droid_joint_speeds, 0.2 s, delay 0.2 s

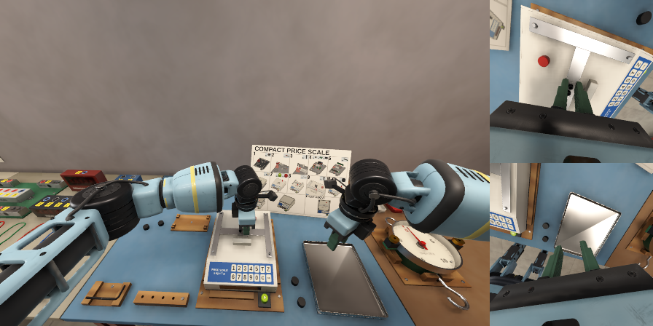R joints 98 55 -88 122 -92 90 -144, 379 -237 185, 1 0 -100, 51 -86 0, 33. L joints 89 12 -90 82 80 -86 -16, 468 9 102, 0 0 -100, -100 -6 0, 14. Torso joints 507. Base. Camera 117 3 602, 84 3 -55, 3 -100 0

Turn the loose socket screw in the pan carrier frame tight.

[0.00, 0.00, 0.00, 0.00, 0.00, 0.00, 0.00, 0.70, -0.03, -0.01, 0.05, -0.03, -0.01, -0.04, 0.45, 0.94, 0.000, 0.000, 0.000, 0.00]
